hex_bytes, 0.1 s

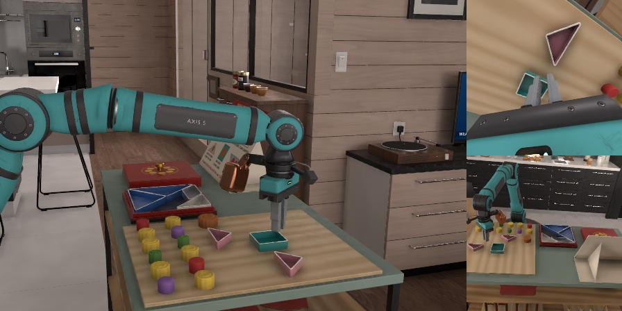R 111 425 1123, 0 100 0, -53 0 -85, 14. Camera 512, 0 23 97, 100 -1 0

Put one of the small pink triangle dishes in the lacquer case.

87384283E8007FF7D8E07
